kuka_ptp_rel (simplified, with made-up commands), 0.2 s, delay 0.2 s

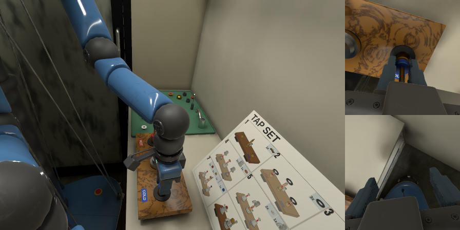R joints 43 -5 121 0 -102 0, 344 -463 132, 18 -16 -97, -68 -73 0, 94. L joints -49 41 47 0 -87 64, 463 -220 80, 0 0 -100, 25 -97 0, 25. Torso joints 792. Base. Camera 433 -507 511, 8 83 -56, 99 -2 11

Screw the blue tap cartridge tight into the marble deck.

L: PTP_REL {A1 0.00, A2 -0.01, A3 -0.01, A4 0.01, A5 0.12, A6 -23.80}
L: GRIP(15.3)
